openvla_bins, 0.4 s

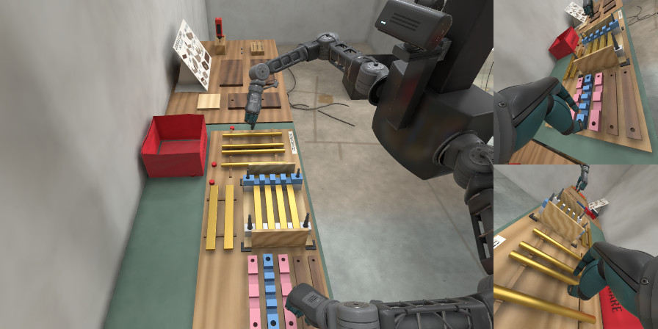R 28 -176 1319, -12 75 65, -16 63 -76, 12, tips 15 28 124, 15 66 125, 6 44 74, -10 41 66. L 137 362 730, -6 72 69, 59 59 -55, 12, tips 15 -28 125, 15 -66 126, 7 -43 74, -10 -40 66. Base. Camera 1698, -1 -71 -70

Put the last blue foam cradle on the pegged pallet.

127 131 167 126 99 114 30 128 128 128 128 128 128 128 128 128 128 128 128 104 118 168 123 162 173 32 128 128 128 128 128 128 128 128 128 128 128 128 128 128 128
